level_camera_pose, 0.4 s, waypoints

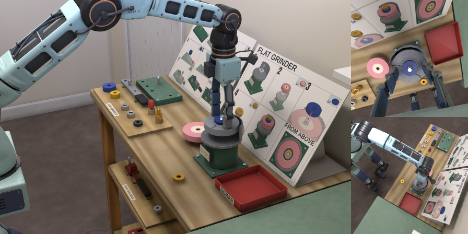R 121 635 1221, 0 100 0, 36 0 -93, 66. Base. Camera 798, -1 46 89, 100 2 0
R530659555500600500536500407066 B500500500

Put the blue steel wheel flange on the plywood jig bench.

R530659555500600500536500407033
